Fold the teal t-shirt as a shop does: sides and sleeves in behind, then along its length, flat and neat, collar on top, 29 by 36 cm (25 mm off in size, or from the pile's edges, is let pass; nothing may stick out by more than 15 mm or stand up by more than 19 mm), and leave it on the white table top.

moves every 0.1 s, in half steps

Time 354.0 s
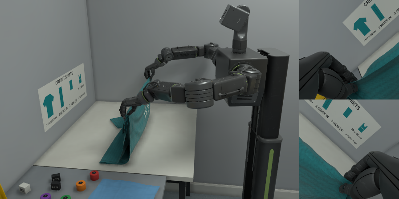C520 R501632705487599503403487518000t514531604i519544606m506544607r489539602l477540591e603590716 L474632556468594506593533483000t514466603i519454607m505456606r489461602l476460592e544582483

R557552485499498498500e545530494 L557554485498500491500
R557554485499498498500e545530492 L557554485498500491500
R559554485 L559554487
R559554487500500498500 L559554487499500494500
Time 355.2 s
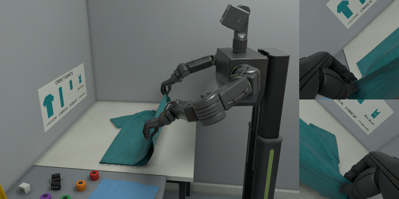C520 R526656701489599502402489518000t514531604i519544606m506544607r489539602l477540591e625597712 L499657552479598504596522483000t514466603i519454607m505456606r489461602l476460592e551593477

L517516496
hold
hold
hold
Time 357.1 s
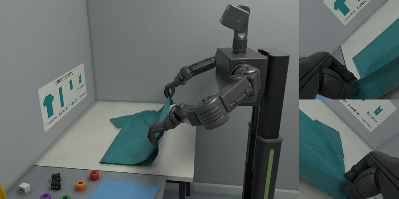C520 R532661700491600502402490518000t514531604i519544606m506544607r489539602l477540591e630598711 L505661551481598504596520483000t514466603i519454607m505456606r489461602l476460592e553596475

R544528490 L544530490e513514491
R546530490 L544532490500500498500
R546532490 L544534488
R544534490500500498500 L544534490499500498500
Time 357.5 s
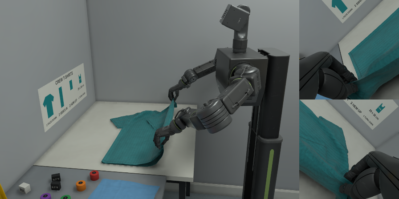C520 R539667698491600502402491518000t514531604i519544606m506544607r489539602l477540591e635599708 L512667549481598504597519483000t514466604i519454607m505456606r489461602l476460592e555599474

R544534490 L544534490
R544534490 L544534490
R544534490e534514477 L544534490500500498500
R542534489499500498500e532514479 L544534490
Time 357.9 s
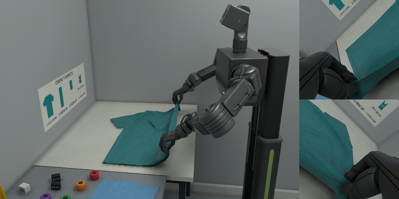C520 R545672697491600502402491518000t514531604i519544606m506544607r489539602l477540591e640601705 L518672548482598503597518483000t514466604i519454607m505456606r489461602l476460592e557603473

R542534489 L543536492500500498500
R542536489 L541536491
R542536489 L541536491499500498500
R541536491499500498500 L541538491
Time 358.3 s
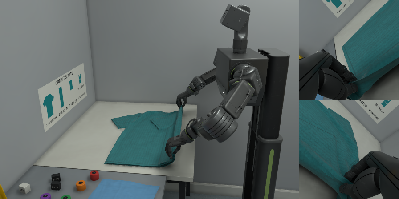C520 R552678696492600501402492518000t514531604i519544606m506544607r489539602l477540591e645603702 L525678547483599503597517483000t513466604i519454607m505456606r489461602l476460592e560607473

R541538493501500496500e510494494 L541538491
R538538495e472450530 L539538493500502498500e521528497
R534536494501500496500e444428552 L535536492500500498500
R529532489e429428557 L530532493
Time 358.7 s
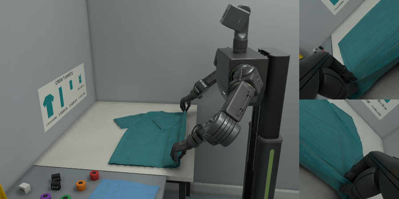C520 R559684695494600502402493519000t514531604i519544606m506544607r489539602l477540591e643598704 L531685546484599503597516482000t513466604i519454607m505456606r489461602l476460592e563611473

R523526489497498497500e436446544 L524526493500500498500
R517518490e449462531 L519518496
R512510495e469480517 L513512497
R507506496e484492508
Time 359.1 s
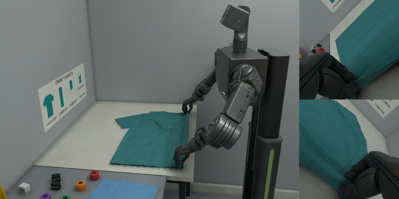C520 R562688694495600501402495518000t514531604i519544606m506544607r489539602l477540591e635591709 L535688545485599503597515482000t513466604i519454607m505456606r489461602l476460592e564613473

Re491498504
hold
hold
hold
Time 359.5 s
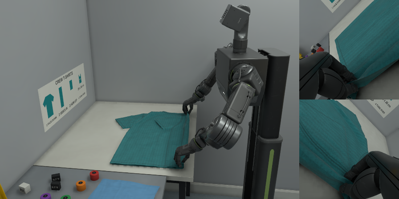C520 R562688694495600501402495518000t514531604i519544606m506544607r489539602l477540591e634591710 L535689545485599503597515482000t513466604i519454607m505456606r489461602l476460592e564613473

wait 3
L500500498
hold
hold
Rt502530485i497482492m499490494r500502501l499502501 Lt503474486i497519491m499509495r500498500l500498500
Rt500511495i499498498m498503498r499511502l497510502 Lt501492496i498503498m499496499r499491501l498489502
Rt498487501i499517500m499517500r500525501l498523502 Lt499515501i499485500m498485500r498478501l499475501
Rt498478501i500522500m498520500r500526500l500524500 Lt499524501i499480499m499481500r499476500l500474500
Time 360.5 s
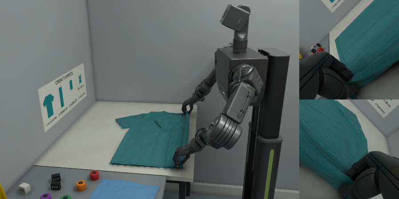C520 R562688694495600501402495518011t513528604i518551606m505552606r488554604l474555594e634591710 L535689545485599503597515482010t513470603i518448606m504447606r488448603l474444594e564613473

Rt499475500i499521499m498517499r501516499 Lt500527501i499481499m499483499r501482500l502482498
Rt500486499i499513499m498512499r501508499 L500500500t500515500i500487498m500488499r502492499l502493499
Rt500496499i499505499m499506499r501504499l502506499 Lt500505500i500495499r501494499l501496499
hold
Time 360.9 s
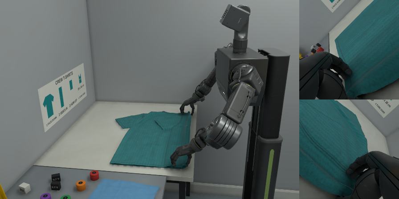C520 R562688694495600501402495518046t513510604i517569605m503568605r490567602l476568592e634591710 L535689545485599503597515482046t513490604i517432605m503432605r489434602l476431592e564613473

hold
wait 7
R502496499 L502498499
R502494499 L502496499
R502490499 L502492499
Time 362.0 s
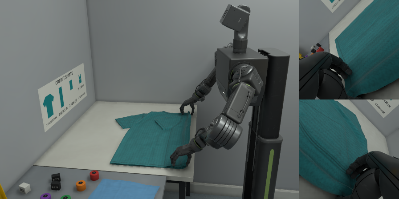C520 R562688694495600501402495518045t513510604i517568605m503568605r490568602l477570592e634590710 L535689545485599503597515482046t512490604i517432605m503432605r489432602l476430592e564613473

R502486500 L502486499
R502480500 L500480500
R500474500 L500474500
R500468498 L500468500
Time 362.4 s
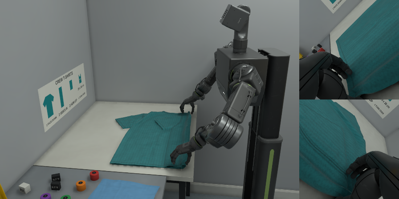C520 R562685694495600501402495518045t513510604i517568605m503568605r490568602l477570592e635588710 L535686545485599503597515482046t512490604i517432605m503432605r489432602l476430592e564612472

R500460498 L502460499
R502456499 L502456499
R502452499 L502454499
R498454500 L498454500
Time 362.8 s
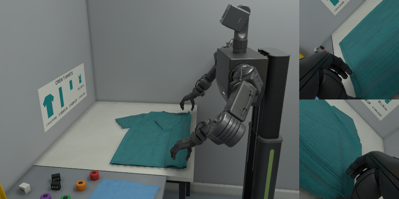C520 R562680694495600501402495518045t513510604i517568605m503568605r490568602l477570592e636583709 L535680545485599503597515482046t512490604i517432605m503432605r489432602l476430592e566609470

R492454500 L494454501
R487460501 L487458501
R485468503 L483468502
R485478501 L485478501e491484502
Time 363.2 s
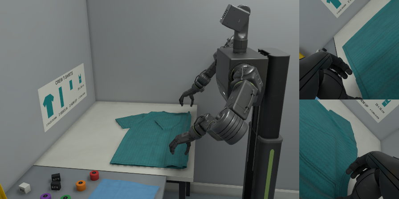C520 R560672694495600501402495518045t513510604i517568605m503568605r490568602l477570592e636578708 L533673545485599503597515482046t512490604i517432605m503432605r489432602l476430592e566606469

R490486500 L492488500
hold
hold
hold
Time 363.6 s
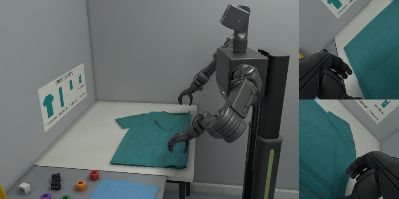C520 R559671694495600501402495518045t513510604i517568605m503568605r490568602l477570592e635577709 L532671546485599503597515482046t512490604i517432605m503432605r489432602l476430592e565604469

hold
hold
R502500500
R501500502
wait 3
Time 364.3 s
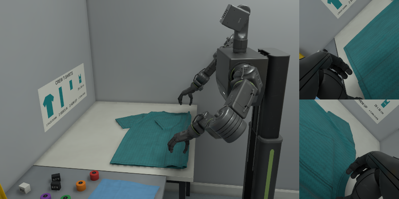C520 R559671694495600501402495518045t513510604i517568605m503568605r490568602l477570592e635577709 L532671546485599503597515482046t512490604i517432605m503432605r489432602l476430592e565604469

R488496497t500504500i500497500m500498500r500497500l500499500 L491496502t500496500i500503500m500503500r500503500l500502500
R472492495t500506500i500495500m500495500r500495500l500497500 L481492504499500498500t500494500i500505500m500505500r500505500l500504500
R452488493500500498500l500497500 L466486506i500505500
R432484492t500505500i500495500m500495500r500495500l500497500 L453482509499500496500t500495500i500505500m500505500r500505500l500504500
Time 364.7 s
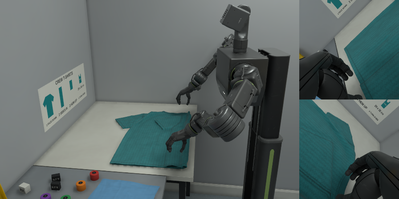C520 R554670694496600501402496518036t513515604i517564605m503564605r490564602l477567592e632577710 L528670546486599503597514482036t513485605i517436605m503436605r489436602l476434592e564604469

R412480489i500498500m500499500l500495500 L439478512499500494500i500501500m500501500l500504500
R396476487499500498500t501514497i500493499m500497499 L427476513499500494500t501486497i500507499m500503499
R386474485499500496500t500501500i500499500m500499500l500498500 L421474514498500493500t500498500i500501500m500501500e458470523
R382474486t501511498i500493499m500496500l500499500 L418474515498500493500t501488497i500506499m500504499
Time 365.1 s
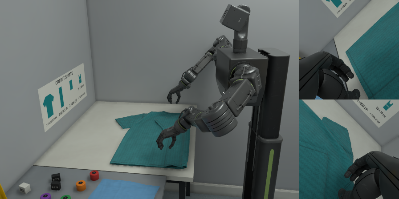C520 R538666692498600500402498518025t513523603i517559605m503561605r490561602l477563592e619579714 L517667548490599502598510482025t513477604i517441605m504439605r489439602l476437592e559601472

R380474486t499494502i500501501m500500501 L418474517499500494500t500506501i500498501m500501501
R382476486499500498500t500495501 L418476517499500494500
R382478488t499493501 L418478517499500494500
R382480488500500498500 L416480515499500494500
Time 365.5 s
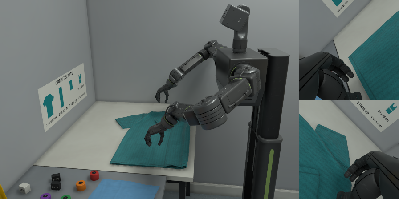C520 R518663690500600500402500518029t513519605i517560606m503561605r490561602l477563592e605586716 L503663551494600501598506482029t513481604i517439605m503440606r489439602l476437592e552597476

R379482489 L418482515e461480536
R379482489 L418484515e460478540
R379484489 L418484517500500498500e462482538
R381484490 L418484515e463486541
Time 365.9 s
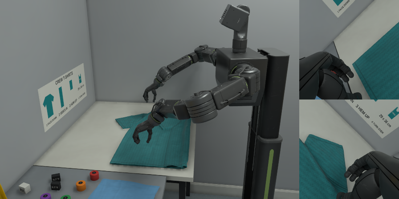C520 R499661688501600500402501518030t512518604i517560606m503561605r490561602l477563592e589593715 L490661553497600501598504482030t513482604i517439605m503440606r489439602l476437592e545593482

R381484492 L418484517499500498500
R381486492e395524465 L418486515
R379486491e397518459 L418488515
R378488493e398514453 L418488515500500500500
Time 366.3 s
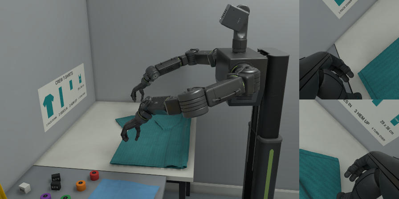C520 R482659686501600500402501518030t512518604i517560606m503561605r490561602l477563592e573597710 L478659555498600500598502482030t513482604i517439605m503440606r489439602l476437592e540592489

R380488494 L418490515500500498500
R382490496 L418490515
R390490496 L424490515
R404492497 L435492513500500500500
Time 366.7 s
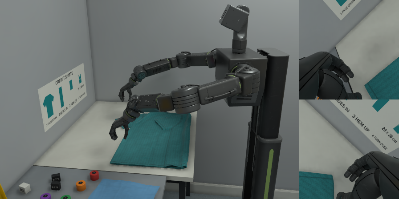C520 R460658685501600500402501518030t512518604i517560606m503561605r490561602l477563592e557599700 L463658558500600500598500482030t513482604i517439605m503440606r489439602l476437592e534591497

R425494496 L448494510
R445496499 L463496508500500500500e483498537
R465498500 L478496505
R484498500
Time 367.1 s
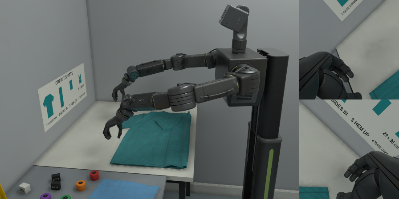C520 R451657684500600500402500518030t512518604i517560606m503561605r490561602l477563592e549600692 L457658559500600500598500482030t513482604i517439605m503440606r489439602l476437592e531591502

L498498500
hold
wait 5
R505496497 L502498499
hold
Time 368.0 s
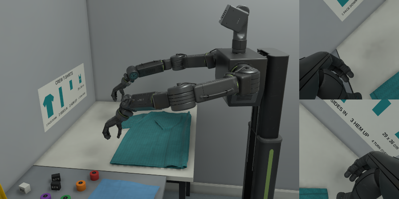C520 R451657684500600500402500518030t512518604i517560606m503561605r490561602l477563592e548601691 L457658559500600500598500482030t513482604i517439605m503440606r489439602l476437592e531591503

hold
R502498499
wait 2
R502502499 L502502499
R502512499e495512495 L502514499e499518504
R502530499e495530495 L502530499e499536504
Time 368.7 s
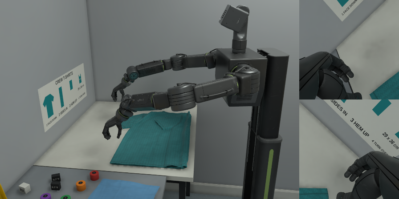C520 R451658684500600500402500518030t512518604i517560606m503561605r490561602l477563592e548601691 L457658559500600500598500482030t513482604i517439605m503440606r489439602l476437592e531592503

R502548499e495548495 L502550499e499552504
R502564499e496562493 L502564499e499564506
R502562499e496562493 L502564499e499562506
R503558497e496558493 L502558499e499558506
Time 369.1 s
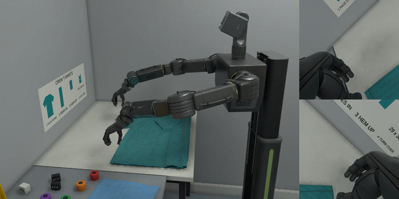C520 R451667684500600500402500518030t512518604i517560606m503561605r490561602l477563592e548609691 L456667559500600500598500482030t513482604i517439605m503440606r489439602l476437592e531600503

R503548497e495550495 L502550499e499552504
R503548497e495552495 L502550499e499554504
R502550499e495554495 L502550499e499556504
R502550499e497554495 L502550499e499554504
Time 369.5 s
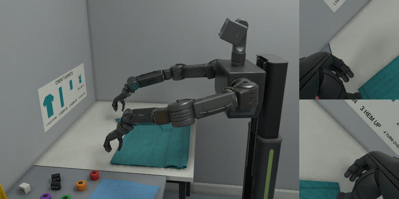C520 R451674684500600500402500518030t512518604i517560606m503561605r490561602l477563592e548617691 L457675559500600500598500482030t513482604i517439605m503440606r489439602l476437592e531609503

R502546499e497552497 L502546499e499550504
R502534499e498546500 L502536499e500544502
hold
hold
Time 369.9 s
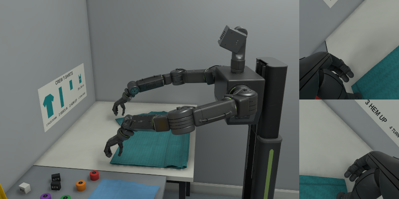C520 R451682684500600500402500518030t512518604i517560606m503561605r490561602l477563592e548625691 L457682559500600500598500482030t513482604i517439605m503440606r489439602l476437592e531616503

hold
R504500499
hold
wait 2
R502502499 L502504499
